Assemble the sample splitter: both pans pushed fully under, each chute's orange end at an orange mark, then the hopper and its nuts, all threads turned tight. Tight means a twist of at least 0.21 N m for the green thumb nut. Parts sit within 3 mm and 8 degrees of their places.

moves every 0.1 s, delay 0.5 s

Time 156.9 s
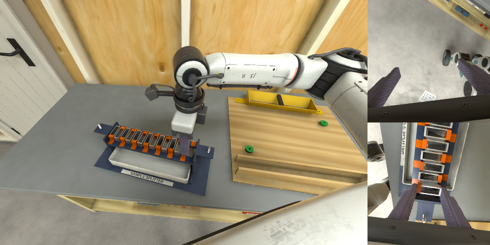C548 R506607321500600500526500597051e581545323 L387581229500600500583500555128e402510156 E483548

hold
hold
hold
R505484499501500501500
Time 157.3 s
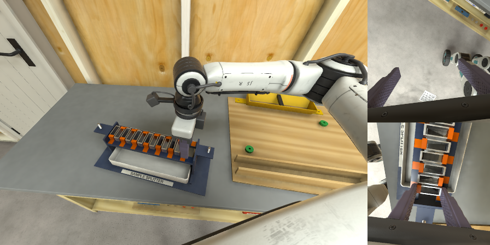C548 R506610321500600500526500597062e581546323 L387581229500600500583500555128e402510156 E483548

R513470498501500502506
R530474496500500503500
R545487494500499504500
R552497493500499504500
R552502492500499505500
R552504492501499505500
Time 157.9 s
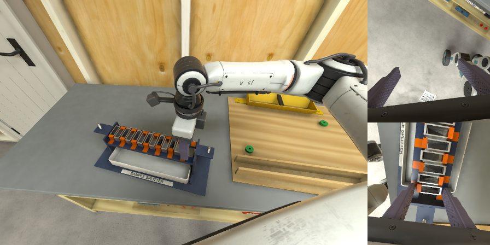C548 R509603320498600501526499597062e585543322 L387581229500600500583500555128e402510156 E483548

R553505492501499504500
R553504493500499504500
R553504493500499504500
R553504493501499504500
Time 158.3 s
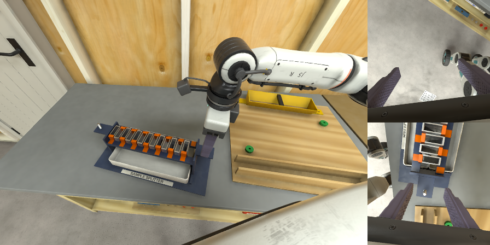C548 R530600317491600502524500597068e610542309 L387581229500600500583500555128e402510156 E483548

R553503493501499505500
R553503492500499505500e515487429
R553504492500500504500e507493436
R553504493501499504500
